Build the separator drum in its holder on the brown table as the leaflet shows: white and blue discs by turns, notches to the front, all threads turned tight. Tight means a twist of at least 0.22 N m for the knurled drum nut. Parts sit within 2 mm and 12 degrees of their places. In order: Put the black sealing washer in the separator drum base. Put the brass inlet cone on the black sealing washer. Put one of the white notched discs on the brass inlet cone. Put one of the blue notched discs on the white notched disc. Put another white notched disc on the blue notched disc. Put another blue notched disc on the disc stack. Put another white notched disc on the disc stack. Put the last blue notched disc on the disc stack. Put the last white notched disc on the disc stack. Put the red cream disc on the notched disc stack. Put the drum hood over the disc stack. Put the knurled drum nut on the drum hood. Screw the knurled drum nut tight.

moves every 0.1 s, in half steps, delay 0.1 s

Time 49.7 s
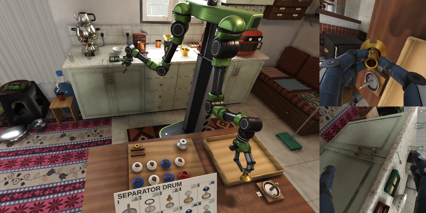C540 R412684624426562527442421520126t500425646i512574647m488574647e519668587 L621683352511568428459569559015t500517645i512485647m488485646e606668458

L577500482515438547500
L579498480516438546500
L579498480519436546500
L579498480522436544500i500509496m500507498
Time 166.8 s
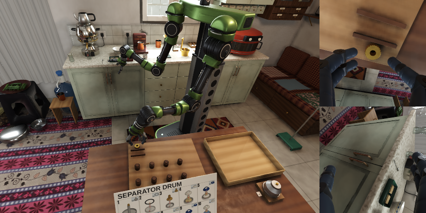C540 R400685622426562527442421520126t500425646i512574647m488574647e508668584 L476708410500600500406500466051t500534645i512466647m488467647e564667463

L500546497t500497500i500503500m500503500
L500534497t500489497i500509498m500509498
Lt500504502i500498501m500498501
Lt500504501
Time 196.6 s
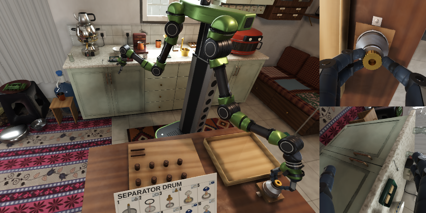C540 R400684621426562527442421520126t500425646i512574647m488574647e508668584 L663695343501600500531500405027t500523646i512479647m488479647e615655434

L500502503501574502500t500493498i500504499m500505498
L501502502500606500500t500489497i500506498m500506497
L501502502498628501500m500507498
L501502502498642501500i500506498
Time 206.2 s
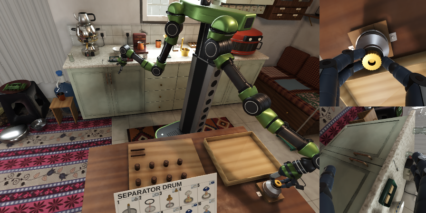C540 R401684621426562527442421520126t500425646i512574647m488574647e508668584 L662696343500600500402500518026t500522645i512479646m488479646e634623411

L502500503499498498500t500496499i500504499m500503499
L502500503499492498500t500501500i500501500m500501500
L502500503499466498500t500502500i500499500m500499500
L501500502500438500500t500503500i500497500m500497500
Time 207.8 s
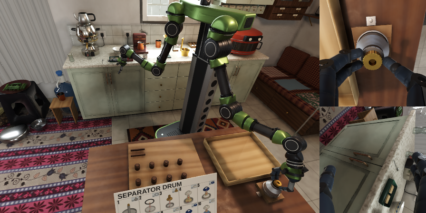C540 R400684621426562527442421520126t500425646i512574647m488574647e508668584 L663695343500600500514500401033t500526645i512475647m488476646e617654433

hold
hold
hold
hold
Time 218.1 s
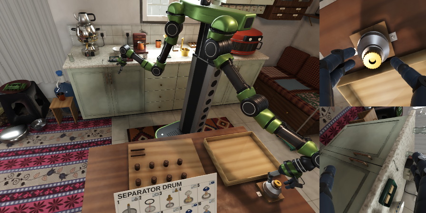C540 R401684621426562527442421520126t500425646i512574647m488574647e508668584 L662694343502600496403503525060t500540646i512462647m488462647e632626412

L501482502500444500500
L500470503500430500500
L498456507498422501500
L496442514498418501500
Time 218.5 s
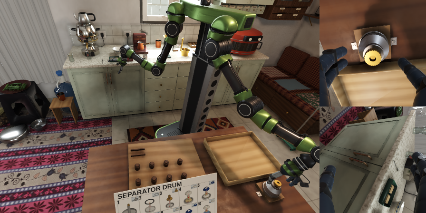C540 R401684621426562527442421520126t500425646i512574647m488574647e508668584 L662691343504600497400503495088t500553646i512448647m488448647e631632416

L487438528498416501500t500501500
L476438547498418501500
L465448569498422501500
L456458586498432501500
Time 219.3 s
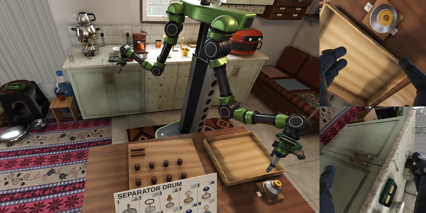C540 R400684622426562527442421520126t500425646i512574647m488574647e508668584 L652675363504600499434502425089t500554646i512448647m488447647e617658440

hold
hold
L501502502
hold
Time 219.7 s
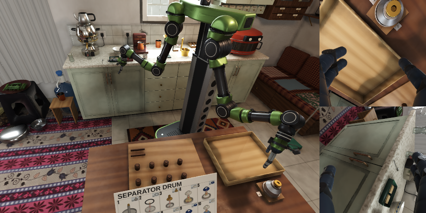C540 R400684621426562527442421520126t500425646i512574647m488574647e508668584 L651675365504600499436502423089t500554646i512448647m488447647e616659442

hold
hold
hold
hold
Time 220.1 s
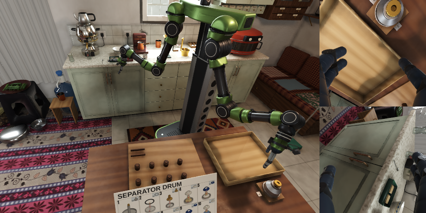C540 R400684622426562527442421520126t500425646i512574647m488574647e508668584 L651675365504600500436502423089t500554646i512448647m488447647e616659441

hold
hold
hold
hold
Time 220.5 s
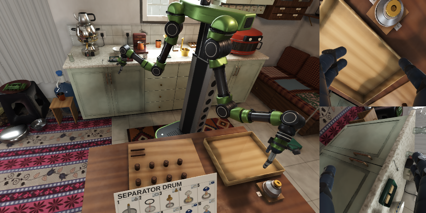C540 R400684621426562527442421520126t500425646i512574647m488574647e508668584 L651675365504600500436502423089t500554646i512448647m488447647e616659441

done
